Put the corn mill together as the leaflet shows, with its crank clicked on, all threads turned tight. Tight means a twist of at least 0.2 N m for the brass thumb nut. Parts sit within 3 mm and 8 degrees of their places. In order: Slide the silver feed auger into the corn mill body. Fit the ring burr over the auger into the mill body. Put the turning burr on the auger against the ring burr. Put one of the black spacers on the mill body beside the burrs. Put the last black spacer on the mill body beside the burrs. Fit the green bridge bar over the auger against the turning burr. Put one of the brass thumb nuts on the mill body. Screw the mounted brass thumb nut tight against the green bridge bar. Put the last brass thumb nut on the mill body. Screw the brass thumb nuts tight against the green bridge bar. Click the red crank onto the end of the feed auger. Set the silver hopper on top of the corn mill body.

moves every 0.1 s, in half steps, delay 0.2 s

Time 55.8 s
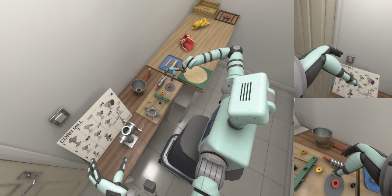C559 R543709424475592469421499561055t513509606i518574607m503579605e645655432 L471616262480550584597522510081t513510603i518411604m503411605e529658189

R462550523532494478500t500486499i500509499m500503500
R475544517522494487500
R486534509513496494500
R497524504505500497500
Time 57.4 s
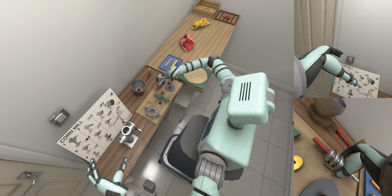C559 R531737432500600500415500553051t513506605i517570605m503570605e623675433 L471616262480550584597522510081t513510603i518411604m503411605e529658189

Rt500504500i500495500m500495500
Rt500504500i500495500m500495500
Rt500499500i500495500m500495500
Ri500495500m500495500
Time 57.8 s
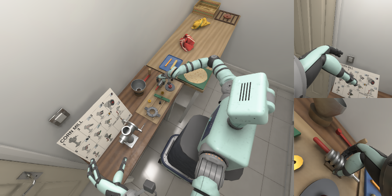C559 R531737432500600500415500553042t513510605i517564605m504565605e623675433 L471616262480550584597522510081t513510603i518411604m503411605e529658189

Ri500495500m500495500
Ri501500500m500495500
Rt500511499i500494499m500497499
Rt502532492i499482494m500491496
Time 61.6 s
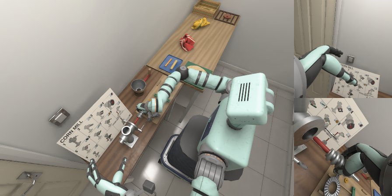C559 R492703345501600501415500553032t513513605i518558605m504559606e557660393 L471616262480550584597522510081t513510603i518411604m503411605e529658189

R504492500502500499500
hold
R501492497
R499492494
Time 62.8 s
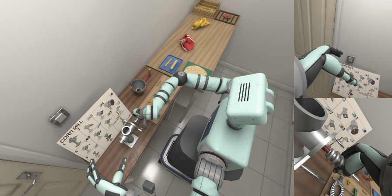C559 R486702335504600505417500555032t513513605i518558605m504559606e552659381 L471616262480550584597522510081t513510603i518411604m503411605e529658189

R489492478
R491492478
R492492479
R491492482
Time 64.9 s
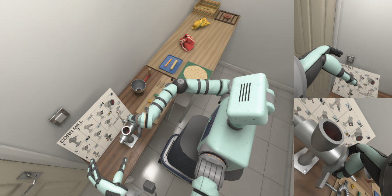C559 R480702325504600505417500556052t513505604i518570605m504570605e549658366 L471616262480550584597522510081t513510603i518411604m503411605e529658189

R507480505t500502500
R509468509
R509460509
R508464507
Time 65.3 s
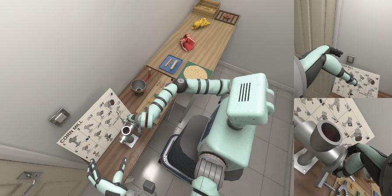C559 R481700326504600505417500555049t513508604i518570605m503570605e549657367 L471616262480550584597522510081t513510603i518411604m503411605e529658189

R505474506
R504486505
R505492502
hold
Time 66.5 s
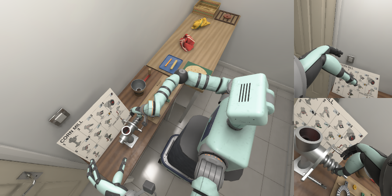C559 R485693333490598485416500555039t513513604i517564605m503565605e554659387 L471616262480550584597522510081t513510603i518411604m503411605e529658189

R533504549451498533500t500504500i500495500m500495500
R530508543451498533500t499504500i500495500m500495500e591586567
R526514539450498531500t499504500i500495500m500495500
R520522532450498531500t500504500i500495500m500495500
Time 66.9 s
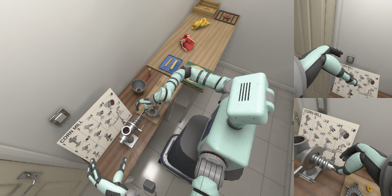C559 R491694343468581451416500554028t513518604i517558605m503559605e570676409 L471616262480550584597522510081t513510603i518411604m503411605e529658189

R518528527451498533500t500504500i500495500m500495500
R512532521453500532500t500505500i500495500m500495500
R510532515456500528500t500505500i500495500m500495500
R504530505468500520500t500505500i500495500m500495500
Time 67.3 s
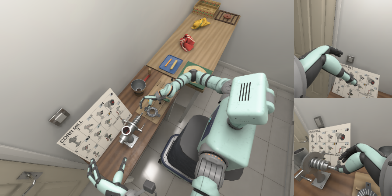C559 R495697349454549426415500553018t513522605i517552605m503553605e590696415 L471616262480550584597522510081t513510603i518411604m503411605e529658189

R497526495479500512500t500505500i500495500m500495500
R491518486t500505500i500494500m500495500
R490508480t500505500i500495500m500495500
R489500478t500505500
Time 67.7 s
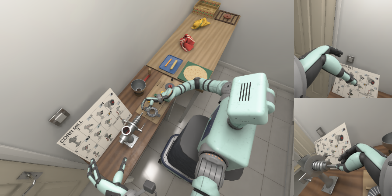C559 R496703350448522417415500553006t513528605i517547606m503547605e601711409 L471616262480550584597522510081t513510603i518411604m503411605e529658189

R491494482t500505500
R491492482501500502500t500501499i500498499
R487490478t501507497i500494497m500497498
R487490478t502512495i499490496m501494497
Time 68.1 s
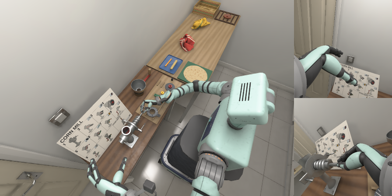C559 R493704347448521417415500553000t513532605i517543606m503543606e598713405 L471616262480550584597522510081t513510603i518411604m503411605e529658189

R489490477t502516494i499489495m501493496
R491492482e486498494
R493492486e487496495
R497494488
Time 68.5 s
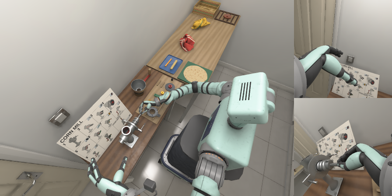C559 R491702343448521417415499553000t512533604i518539605m504544606e595714403 L471616262480550584597522510081t513510603i518411604m503411605e529658189

R497494488i497493497
R496496491
R495498494
Rt503514494i500491496
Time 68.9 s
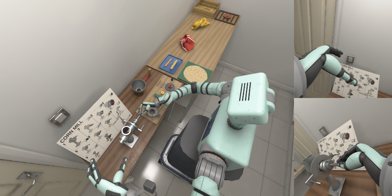C559 R490701341448521417415499553000t512534604i519538604m504544606e593713401 L471616262480550584597522510081t513510603i518411604m503411605e529658189

R501496497t504511496i501493497m500496498
Rt503506499i501497499m500499500
Rt503504499
hold
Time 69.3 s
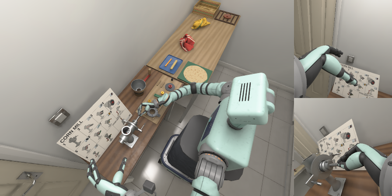C559 R489702340448521417415499553000t510534604i517539604m504541605e592713401 L471616262480550584597522510081t513510603i518411604m503411605e529658189

R501498497t502506498i500497499m500498499
R497498490t502508498i500496499
R491498482t502506498i500496498m500497499
R484498472
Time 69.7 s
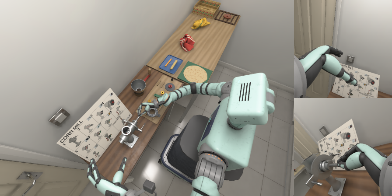C559 R489701340448521417415499553000t511534604i517540605m504541605e592714400 L471616262480550584597522510081t513510603i518411604m503411605e529658189

R482500467t502506498
R482500469
R487498478
R493498486
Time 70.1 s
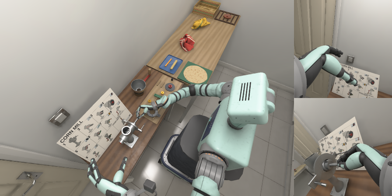C559 R486702335448521417415499553000t511533604i518539604m504541605e589715396 L471616262480550584597522510081t513510603i518411604m503411605e529658189

R496498491
hold
hold
hold
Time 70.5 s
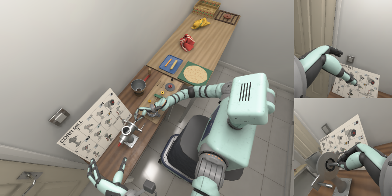C559 R484702331448521417415499553000t511533604i518540604m504540605e586715393 L471616262480550584597522510081t513510603i518411604m503411605e529658189

R504498505m500499499
R511498513502500499500t501496501i500507502m499509502
R520500523506500495500t501478502i501525504m499526503e511488532
R535504534515500490500t501465501i500538501m499534501e516478546
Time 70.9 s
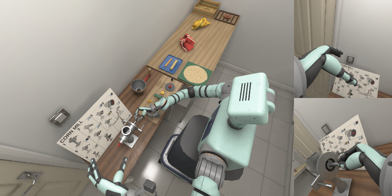C559 R484702332448521417415499553000t511534604i518540604m504540605e587715393 L471616262480550584597522510081t513510603i518411604m503411605e529658189

R545510538528500484500t501468499i499531499m501532498e514464556
R550516538538500477500i499521497e507452559
R552520533546500471500i499509498m501509498e495444554
R552522528552500466500e483438544
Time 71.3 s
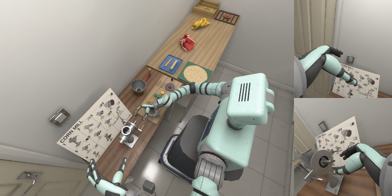C559 R490704338450535421415499553053t512506606i519572607m503572607e590711402 L471616262480550584597522510081t513510603i518411604m503411605e529658189

R553524526556500464500t500499500e475438530
R553526526558500463500e469440519
R553526527558500463500e462444509
R553528527556500464500e461450501
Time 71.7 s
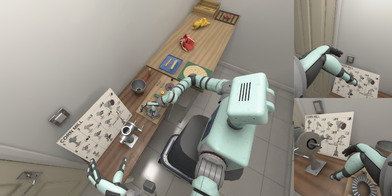C559 R502711345462571441415499553071t513497604i518581605m504581605e588699411 L471616262480550584597522510081t513510603i518411604m503411605e529658189

R550532525554500465500
R545534520550500467500
R537536517541500474500
R527536514529500482500
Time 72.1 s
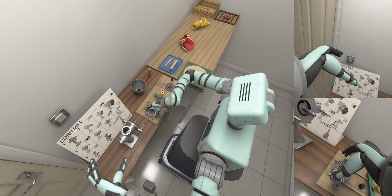C559 R513719352484596477416499553071t513497604i518581605m504581605e581689412 L471616262480550584597522510081t513510603i518411604m503411605e529658189

R517530507517500489500
R510522502508500494500
R505510502
R503502501
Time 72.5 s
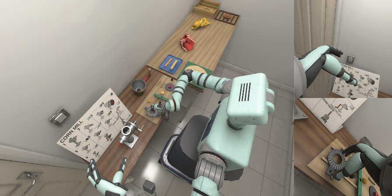C559 R519727356498600499415499553071t513497604i518581605m504581605e576687410 L471616262480550584597522510081t513510603i518411604m503411605e529658189

hold
hold
hold
hold
R503518501t500506500i500494500m500495500
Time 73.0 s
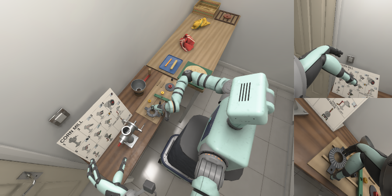C559 R520729356500600500415500553071t513497604i518581605m504581605e576688409 L471616262480550584597522510081t513510603i518411604m503411605e529658189

R503538501
R503540501i500494500m500495500
R504532498t500505500i500494500m500495500
R504520500t500505500i500494500m500495500
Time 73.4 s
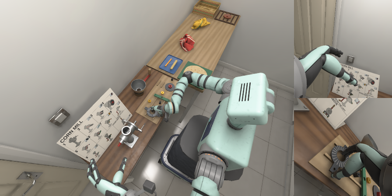C559 R520734356500600500415500553061t513502604i517576605m504577605e577690409 L471616262480550584597522510081t513510603i518411604m503411605e529658189

R503508501t500505500i500495500m500495500
Rt500505500i500495500m500495500
Rt500499500i500495500m500495500
Rt500499500i500495500m500495500
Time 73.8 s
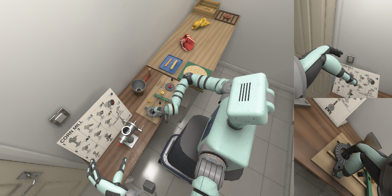C559 R520738356500600500415500553051t513507604i517570605m504571605e579693408 L471616262480550584597522510081t513510603i518411604m503411605e529658189

Ri500495500m500495500
Ri500498500m500495500
Ri500501500m500495500
Rt500502500i500499500m499500500
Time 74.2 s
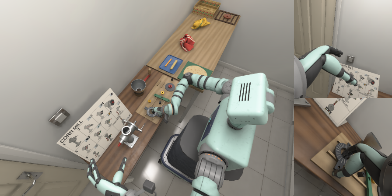C559 R520738356500600500415500553046t513506604i517564605m504565605e579693408 L471616262480550584597522510081t513510603i518411604m503411605e529658189

Rt501522498i500487498m500495499
Rt503541489i500475493m500488496
R503496501t505552478i499467486m501482493
R503490501t505550479
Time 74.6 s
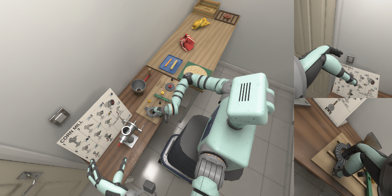C559 R520738356500600500415500553043t513508605i518563605m503564605e579693408 L471616262480550584597522510081t513510603i518411604m503411605e529658189

R502480499498500501500t505551477i498465485m500480493
R499468498496500502500m499479493
R499458498492500506500
R496450493482500513500
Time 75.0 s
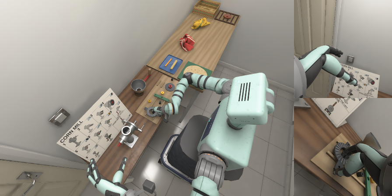C559 R520736356500600499415500553040t512510605i519563605m505564605e578692408 L471616262480550584597522510081t513510603i518411604m503411605e529658189

R490448489473500518500
R487452486463500525500
R483458484455500531500
R481460483450500533500t508551476e549528518
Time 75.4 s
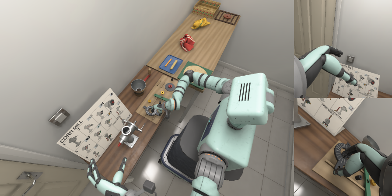C559 R517726353490598483415501553040t512510605i518563605m504564606e580690411 L471616262480550584597522510081t513510603i518411604m503411605e529658189

R480462481448500534500e551532513
R481464480450500533500e549540505
R481466478450500533500e547548495
R481466478448500534500e543554483
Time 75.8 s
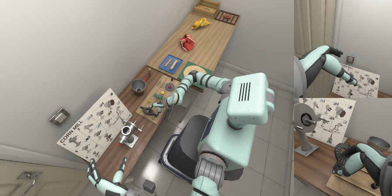C559 R512718348469580449415501553040t515510605i518563605m504563606e590696415 L471616262480550584597522510081t513510603i518411604m503411605e529658189

R481466478449502536500e541558474
R479468479449502536500e536564460
R479468475450500533500
R477472471452500530500t501551477
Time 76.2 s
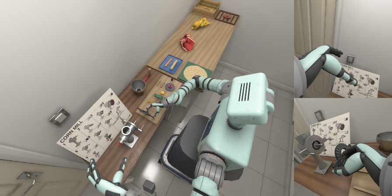C559 R506710342452545425416500554040t517510605i517563605m504562605e599707412 L471616262480550584597522510081t513510603i518411604m503411605e529658189

R476476469459500526500
R478480468470500521500
R482486471480502514500
R487492477488502508500
